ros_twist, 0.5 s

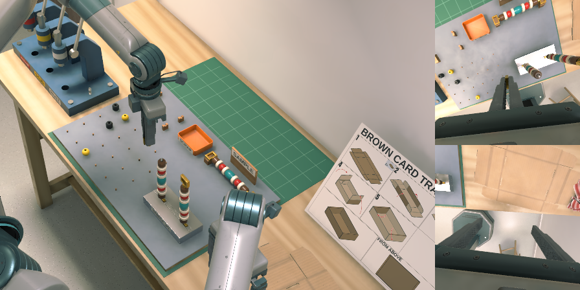R 463 -440 272, 0 0 -100, 0 -100 0, 128. L 550 69 201, 0 0 -100, -15 -99 0, 7. Base. Camera -8 -986 1480, 40 54 -74, 84 -54 5

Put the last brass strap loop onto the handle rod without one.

right_twist: {linear: {x: 0.000, y: -0.001, z: 0.000}, angular: {x: 0.00, y: 0.00, z: 0.00}}
right_gripper: {position: 0.128}
left_twist: {linear: {x: -0.010, y: -0.119, z: 0.050}, angular: {x: -0.01, y: 0.01, z: 0.64}}
left_gripper: {position: 0.000}
cmd_vel: {linear: {x: 0.000, y: 0.000}, angular: {z: 0.000}}
